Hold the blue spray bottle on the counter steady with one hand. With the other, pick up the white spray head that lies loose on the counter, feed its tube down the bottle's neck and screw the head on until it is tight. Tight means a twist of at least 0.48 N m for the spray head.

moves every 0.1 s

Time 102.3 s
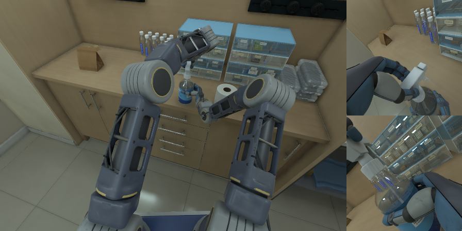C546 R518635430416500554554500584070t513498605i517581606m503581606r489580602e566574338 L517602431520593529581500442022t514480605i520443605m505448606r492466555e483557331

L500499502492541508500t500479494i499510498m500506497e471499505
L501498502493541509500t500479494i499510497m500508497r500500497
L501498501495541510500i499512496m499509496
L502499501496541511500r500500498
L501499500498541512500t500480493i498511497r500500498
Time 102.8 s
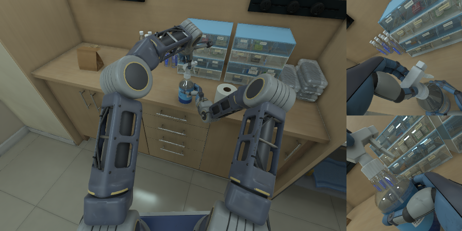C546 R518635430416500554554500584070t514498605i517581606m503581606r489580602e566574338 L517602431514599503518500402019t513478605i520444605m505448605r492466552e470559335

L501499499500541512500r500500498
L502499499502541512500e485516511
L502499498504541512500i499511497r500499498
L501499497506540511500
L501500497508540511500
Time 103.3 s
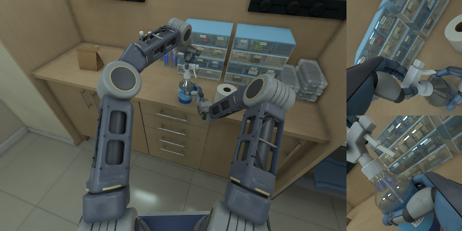C546 R518635430416500554554500584070t514498605i517581606m503581606r489580602e566574338 L518602431494600505445501416019t513477604i520444605m504448605r492465549e462566339

Rt499544494i500473500m501485499r500494500 L500500497509541510500r500499498
L500500496510541508500
L499500496512541506500
L499500496513541505500e492521511
L498500497513541503500t499481494r500499500e497525511
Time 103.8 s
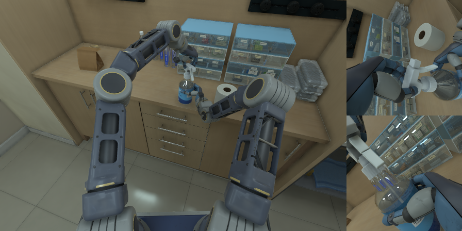C546 R518635430416500554554500584070t514498605i518581606m504581606r489580602e566574338 L518603430492596528404501470019t514477604i520444605m504447605r491464547e456575344

L498500497513539501500
L498500497511532500500
L499500498508524500500
L500499498504513500500
L500499498
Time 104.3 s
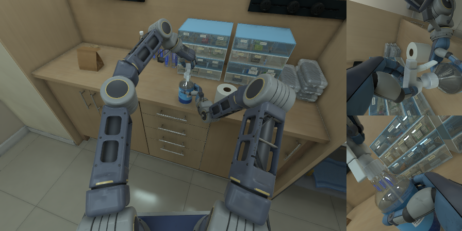C546 R518635430416500554554500584070t513498605i518581606m504581606r489580602e566574338 L518603430513589544404500528019t514477604i520444605m504447605r491463547e459582347

Lt497481494
hold
hold
hold
L500499500499496500500t499490497i500505499m500505498
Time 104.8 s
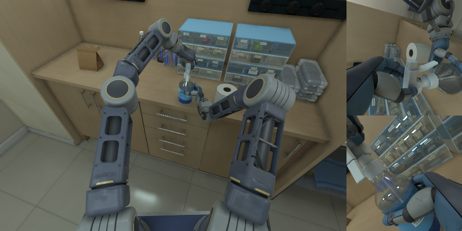C546 R518635430416500554554500584069t513498605i518581606m504581606r489580602e566574338 L518603430513589544404500529019t513477604i520445605m504447605r491463547e459582347

L499499500498492500500t501500500i500499500m500501500
L499498499498490501500t500502500i500498500m500498500
L500497499497489501500t500504500i500495500m500496500
L501493500497489501500t500509500i500490500m500487499r500501502
L500487500497490500500i500492500r500501504
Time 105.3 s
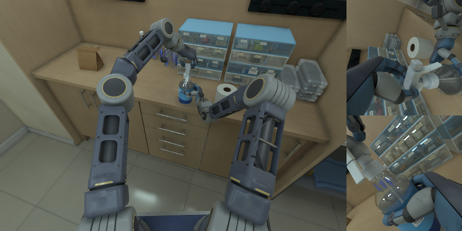C546 R518635430416500554554500584069t513498605i518580606m504581606r489580602e566574338 L517602430506591541401500513026t513481604i520441605m505444606r491463547e458579346

L501484499496487500500t500505500m500493500r500501504
L501485499494482500500t500501500m501498500r500501505
L502490500492472499500r500501504
L501495501489463497500r500501504e503486493
L500498501488459495500e505487494
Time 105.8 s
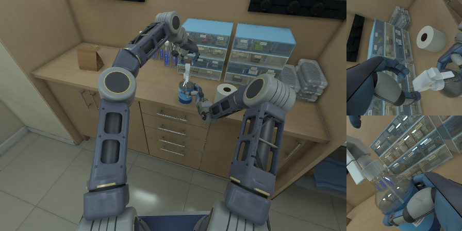C546 R518635430416500554554500584069t512498605i518580606m504581606r489580602e566574338 L517596430491596527406500467040t513487605i520434605m505434605r492466554e460572342

L501499501489458494500
L500498501490458492500
L499498501491458490500
L498499500493458489500
L499499499495458488500
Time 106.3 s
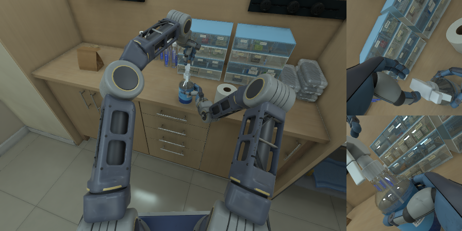C546 R518635430416500554554500584069t512498605i518580606m504581606r489581602e566574338 L517596431496600502457500410040t513487605i520434605m506434605r492466556e466564338

L498499499497458488500e509489493
L498499499499458488500
L498499498501458488500
L499499497503458488500
L499499497504458488500
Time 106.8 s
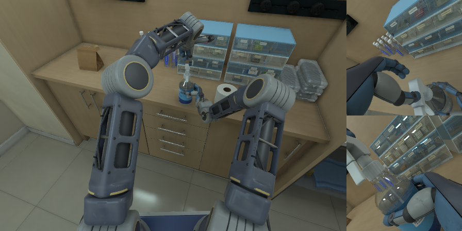C546 R518635430416500554554500584069t512498605i518580606m504581606r489581602e566574338 L517596431517598507534501406040t513487605i520434605m506434605r492466556e472557333

L500499497506458489500
L500500496508458490500e524504498
Rt502543494r501493500 L500499496509459492500e527510501
L500500496510461494500e531515505
L502501496510464496500
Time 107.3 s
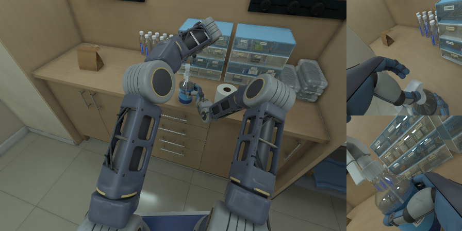C546 R518635430416500554554500584070t512498605i518580606m504581606r490580602e566574338 L517596430517592536590500456040t513487605i520434605m506434605r492466556e486560332

L502507497508471497500
L502514498506479498500
L500515498504487499500
L500512498502493500500
L500506499
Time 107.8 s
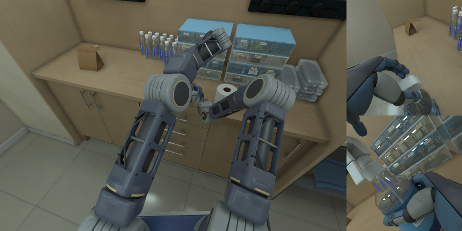C546 R518635430416500554554500584069t512498605i518580606m504581606r490580602e566574338 L517602430505587549600500490040t513487605i520434605m506434605r492466556e496569335

Rt503544494
hold
hold
L499499498500502500500t500495500i500505500m500505500
L499499498499503500500
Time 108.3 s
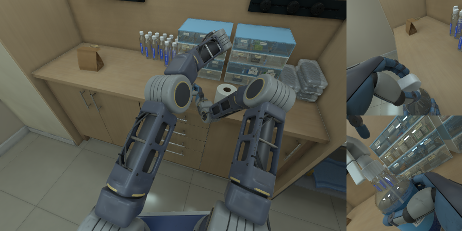C546 R518635430416500554554500584069t512498605i518580606m504581606r490580602e566574338 L517603430505587549599500489038t513486605i520435605m506435605r492466556e496568335

L499499498498505500500t500495500i500505500m500505500
L499499499498507500500t500495500i500504500m500505500
L497498499498511500500i500504500m500505500
Rt504543494i499473499 L497498500496515501500t500496500i500504500m500505500
L498498501493523502500t500495500i500504500m500505500
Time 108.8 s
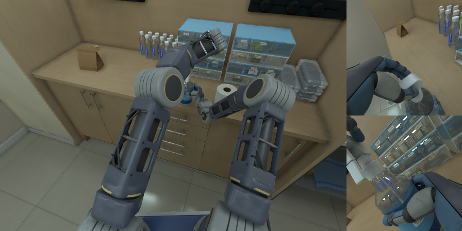C546 R518635430416500554554500584069t513498605i518580606m504581606r490580602e566574338 L517603430512589543596500472024t513479605i520442605m505443605r492466556e490563333

L498499502492531504500t500498500i500500501m500505500
L498499502491537505500t499500500m500505500e468487499
L500499501491540507500t499497499i500502499m500500499
L500499502492542509500t499489497i499507498m500502499r500500499
L501499501494542510500t499481494i499510497m499505497r500500497
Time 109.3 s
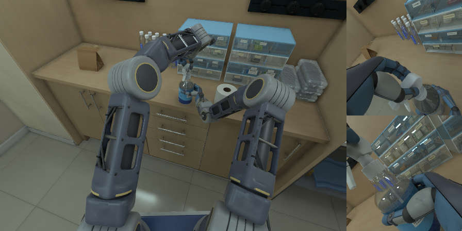C546 R518635430416500554554500584069t514498605i518580606m504580606r490580602e566574338 L517603431521597515557500418022t514479605i520442606m506447605r492466555e475557333

L501499501495541511500t500478493i499512497m499509497
L502498500497542511500e480512511
L502498500499542512500r500500498
Rt501544494m500486499r500493500 L501499500501542512500m500509496r500500498
L502499498503542512500r500500498
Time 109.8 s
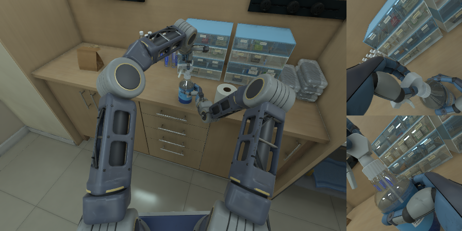C546 R518635430416500554554500584069t515498605i518580606m504580606r490580602e566574338 L518603431504600500482501402019t514477604i521443605m505447606r492466551e465562337

L501499498504540512500
R500499499500500500500 L501499498504533510500t498480493i498513496r500500498
L501500497504524507500e493512507
L500500497503513504500t492480493i499513496m500505497r500499498
Rt500544494 L500500498501505501500
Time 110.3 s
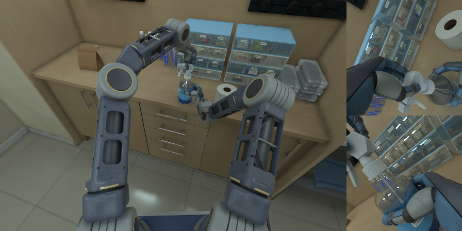C546 R518635430416500555555500584070t515498605i518580606m504580606r490580602e565574338 L518603431491599508436501423019t521477604i519441606m505450604r492466549e461567340

Lt489481494i500513497r500499498
hold
L499500499500503501500t489477491i500518495m500507496r500499499
L499500499500513501500t492465483i499525491m499514493
L499500500500523500500t493461478i498527489m499516491
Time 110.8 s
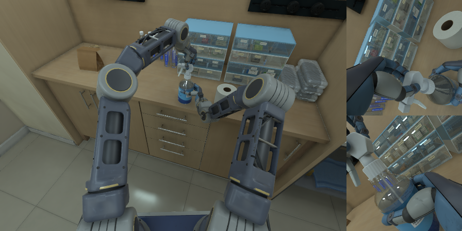C546 R518635430416500555555500584070t514498605i517580606m504580606r490580602e565574338 L518603431491599509433501426019t521476604i519440606m505449604r492464547e460569341

Rt499543494r500493500 L498500500500525500500t492461478
L498500500500522500500i497528489
L499499499500518501500t488462479
L500500499500513501500i498526491m500511494
L500500498500508500500t485460477i495525491m501508496
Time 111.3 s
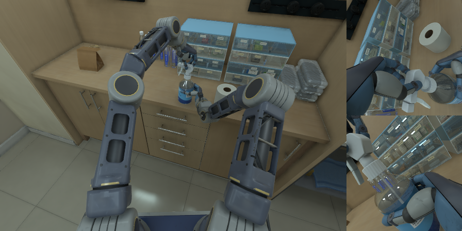C546 R518635430417500556556500583070t514498605i518580606m504580606r489580601e565574338 L517603432495599511411501455015t527475604i522440606m504455602r492464547e465577345

hold
Lt485462478i498529489m501509495
L500500498500502501500
Rt498544494r501492501
hold
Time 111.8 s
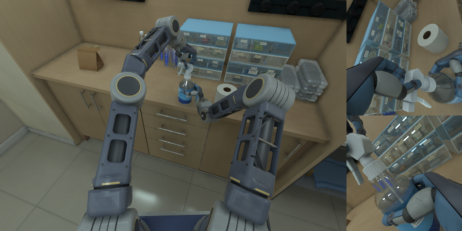C546 R518635430416500555555500584070t514498605i517580606m504580606r489579602e565574338 L517603432495599512409500458013t527473603i515443605m505453603r492464547e466578345

Lt488469484i502522491m500508496
L501500498501498501500t495490497i501507498m500503498
L501500498503494502500t500501500i500499500m500499500
Rr500493500 L499499498504491503500t500503500i499497500m500496500
L498499498505489503500t499504500i499495500m500494501
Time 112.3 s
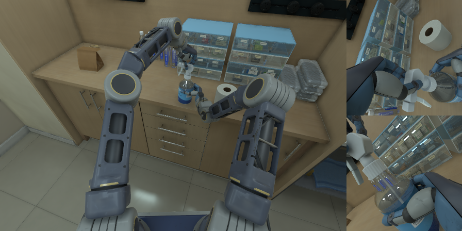C546 R518635430416500554554500584070t514498605i517580606m504580606r490579602e565574338 L517603432492599514412500453015t529475603i515441605m504453603r492464547e462574344

L498500498506488503500t493515501i501487500m501481502r500501504
L498499498506489503500t488517501i503492500m501481502r500502505
L498498498505492503500t488510501i503498500m501487501r500502506
L498498498503494502500t491502501m500496501r500501504
L498498498t495498500i502502500r500500503
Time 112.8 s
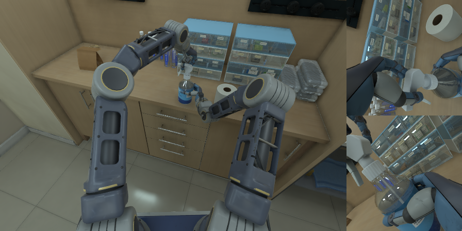C546 R518635430416500554554500584070t512498604i517580606m504580606r489580602e565574338 L516603431483596521423500436045t515490604i518432605m505433605r492466553e458566339

L498498499i502501500r500500502
Li502500500
L499499499
hold
hold
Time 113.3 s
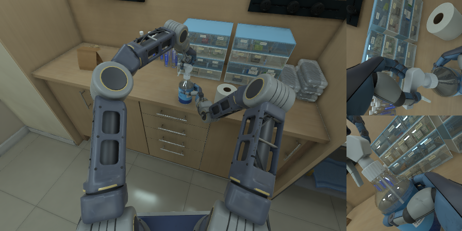C546 R518635430416500554554500584070t512498604i518580606m504580606r489580602e566574338 L515603431483596521423500436043t513488604i520433605m505433606r492466555e458566339

L498500499501505501500t500499500i500501500m500501500e495506503
L497500499502511501500t500493500i500504500m500504499
L497500499502514501500t500499500i500501500m500501500
L499499499503515502500t499500500
Rt501543495 L500500500503515502500
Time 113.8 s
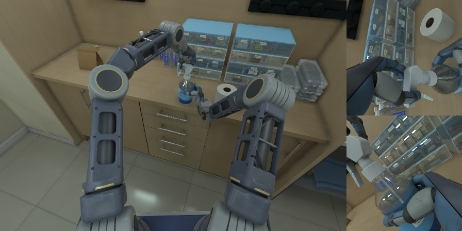C546 R518635430416500554554500584070t512498604i517580606m504580606r489580602e566574338 L515603432485595527413500452040t515487604i520434606m505435605r492466555e455569341

L500499499503516501500
L500500499503517501500t496500500
L500500499503517501500t494499500i501501500
L501500499503516501500t491499500
L501500499503515500500t492493499i502503499m500504499
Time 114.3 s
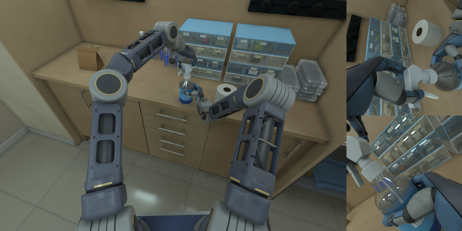C546 R518635430417500555555500583070t513498604i518580606m504580606r490580601e565574338 L515603432492593536402500478043t521489604i518432606m505434606r492466555e454575343

L500500499502513500500t493483498i502509499m500509498r500500498
L500501499502511500500t494472493i501515498m500513496
L501501498t493470492i501518497m500512496r500500497
Lt490477495i502515498m500504499
Lt488486498i503512499m500497501r500500498
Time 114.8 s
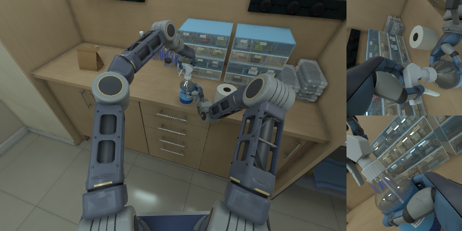C546 R519635430417500557557500583070t512498605i518580606m504580606r490580601e565574338 L515603432496592539400500490032t525484604i516430605m505447602r492466552e455577345

Lt487491499i503509499m500494502r500500498
Lt491495500i501506500
Rt502543495 L500500498500496499500t497498500i501503500m500501500r500500501
L500500498499489499500t501500500i500499500m500503499
L500500498498485499500t501502500i500497500m500501499e496493496
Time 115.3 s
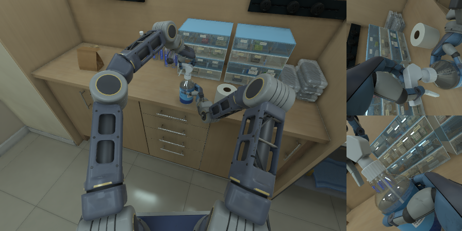C546 R519635430417500556556499583070t513498605i518580606m504580606r490580601e565574338 L515603432493592537402500482036t525486604i516429605m505444603r492466552e453575343

L500500499498483499500t501504500i500495500m500497499
L500499499498482499500t494509500i501492500m500485501r500500502
L500498499498482499500t491508501i502497500m500485502r500500503
L500499499499483499500t490505501i503503500m501488502
L500498498499484499500t493502500
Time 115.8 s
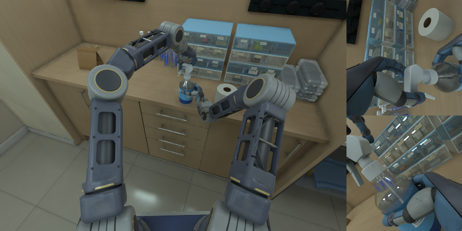C546 R518635430416500554554500584070t513498604i518580606m504580606r490580601e566574338 L515603432483594530413500451055t518494605i518424605m505429604r492466554e455568340

L500494498499488499500t496501500m500497501r500500501
L500490498499492499500t498500500i501501500
L499485498m500499500
L499480496t499500500
L498477492
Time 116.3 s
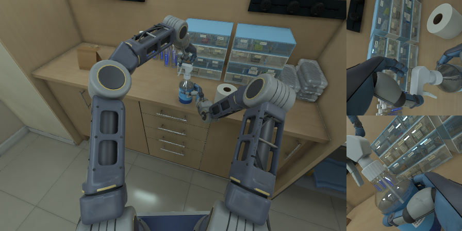C546 R518635430416500554554500584070t513497604i518580606m504580606r489580601e566574338 L515597431481595526420500440055t513495605i520426605m505427605r492466555e458564338

L496477490
L496485493
L499494497
hold
Rt503543495r500492501
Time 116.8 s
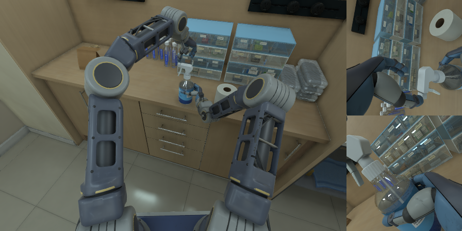C546 R518635430416500554554500584070t513497604i518580606m504580606r489580601e566574338 L514591429481595526420500440056t513495605i520426605m505427605r492466555e457561336

R500498499 L499498498500499500500
R500494497500501500500 L497491494499497499500
R502489492500502500500 L494483490499495499500e495492495
R506484481501503500500e506484489 L490478483498493498500e490487489
R511483470501504500500 L484477478497491497500
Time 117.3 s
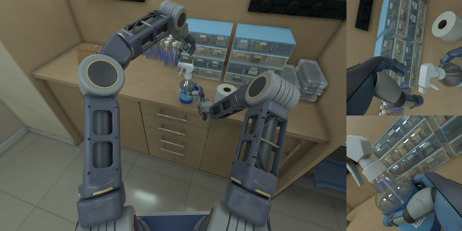C546 R519632426418500557557500582070t512498604i517580606m503580606r489580602e567570335 L511585424481595523425501434056t513495605i520426605m505426605r492466555e455557333

R517488460500505500500 L481480475497491497500
R523491455500506500500 L479484473497491496500
R530495455500506500500e516484479 L479487472497491496500
R533497457500506500500e519490479 L479489473497491497500
R537499460500507500500 L480493476497492498500
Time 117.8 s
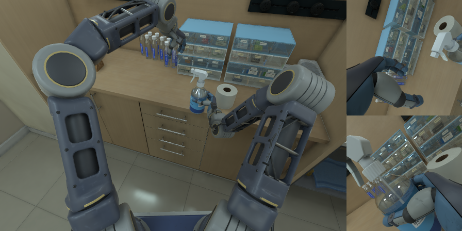C546 R531629406424500564564500576070t512498604i517580606m503580606r489580602e574560324 L501578412484597515436501423056t513495605i520426605m505426605r492466555e444545319

R541499464501507500500 L483495480497493498500
R545498469501506501500 L487497484498495498500
R547498474500506501500 L491498488499497498500
R548498479500506500500 L495498493499498499500
R550498482500506500500e518498478
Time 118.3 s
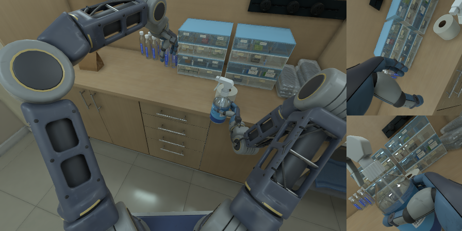C546 R555629389432500574574500568070t512498604i517580606m503580606r489580602e583556313 L494576403486599510444501417056t513495605i520426605m505426605r492466555e440540311

R552498487500507500500e519500478
R553498492500507500500
R552498497500507500500
R553498501500507500500
R552498505500507500500
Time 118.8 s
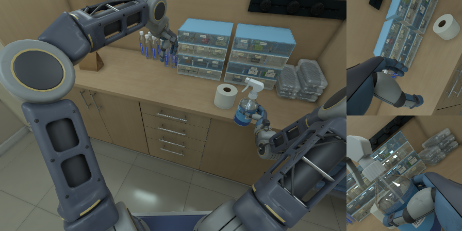C546 R587629385443500582582500557070t512498604i517580606m503580606r489580602e591556304 L494576403486599510444500417056t513495605i520426605m505426605r492466555e440540311

R551498509501507500500
R550498515501507500500e511512499
R549498520500507500500e511513501
R546497524500507500500
R543498528500507500500
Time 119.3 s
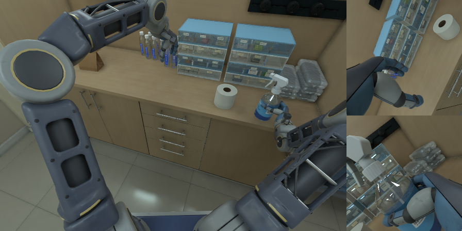C546 R615629395454500589589500546070t512498604i517580606m503580606r489580602e596563304 L494576403486599510444500417056t513495605i520426605m505426605r492466555e440540311

R536501530500506500500
R529504530500506500500
R521507526500505500500
R514508520500504500500
R507508513500503500500
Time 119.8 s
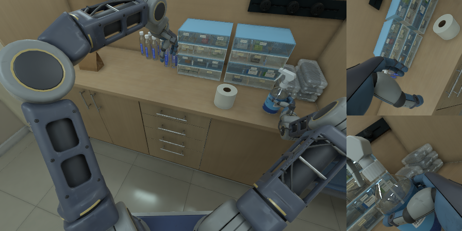C546 R630633409462500593593500538070t512498604i517580606m503580606r489580602e598574311 L494576403486599510444500417056t513495605i520426605m505426605r492466555e440540311

R502507506
R500503501
hold
hold
R500500499t501522500i500486501m500493499r500497500
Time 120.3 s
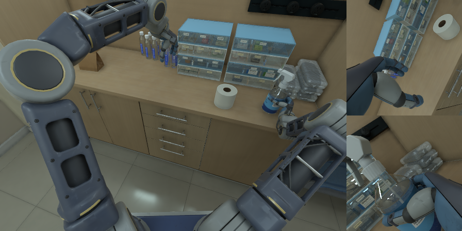C546 R631635411464500593593500536070t513498605i517580606m503580606r489580602e599576313 L494576403486599510444500417056t513495605i520426605m505426605r492466555e440540311

R500499499t499500500i499500500m499500500r499500500
Rt499498500i500502500m500502500r500502500
Rt500497500i500504500m500504500r500504500
R500499498t500495499i500510497m500511498r500513498
R501499497t501486493i500517492m500518493r500519494
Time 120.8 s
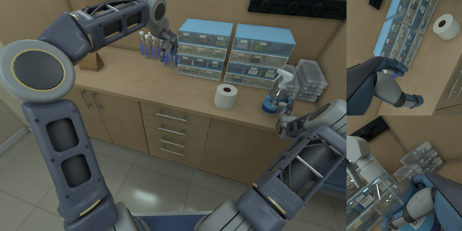C546 R631635411464500593593500536080t512490603i517586605m503586605r489586602e599576313 L494576403486599510444500417056t513495605i520426605m505426605r492466555e440540311

R503498492t502483490i500515492r501514495
R505497485t499491494i501512493r501508496
R508496477t499498498i501507495
R511495471t499502501i501505496e507492482
R512494467i500504497e508491479
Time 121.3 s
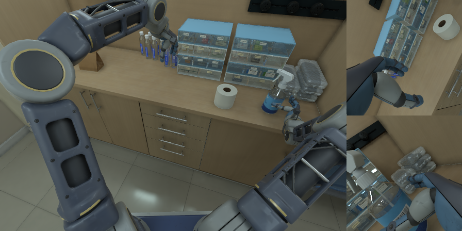C546 R635634402464500593593500536080t512478596i518599600m503600599r490601596e601573307 L494576403486599510444500417056t513495605i520426605m505426605r492466555e440540311

R512494466i500503497
R511494470i500503497
R509495475
R507496481
R505496486
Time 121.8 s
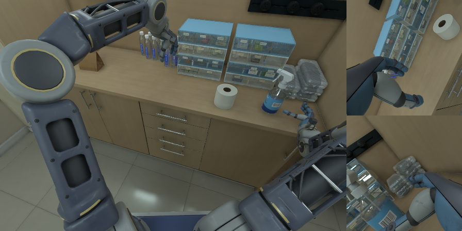C546 R640632387464500593593500536080t512478597i517599599m503600599r490601596e603569299 L494576403486599510444500417056t513495605i520426605m505426605r492466555e440540311

R502498492
hold
hold
hold
R500499499
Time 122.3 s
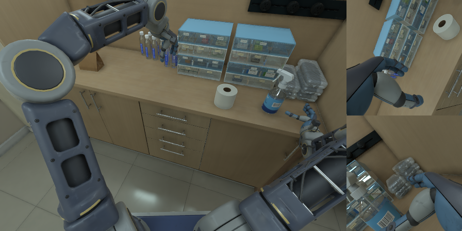C546 R641632385464500593593500536080t512478597i517599599m503600599r490601596e603568298 L494576403486599510444500417056t513495605i520426605m505426605r492466555e440540311

hold
hold
hold
hold
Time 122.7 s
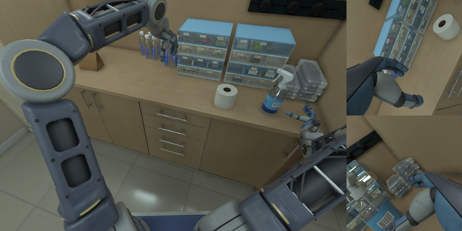C546 R641632385464500593593500536080t512478597i517600599m503600599r490601596e603568298 L494576403486599510444500417056t513495605i520426605m505426605r492466555e440540311

hold
hold
hold
hold
hold
hold
Ri500502498
Ri500502498
Ri500502498
Ri500503497
done
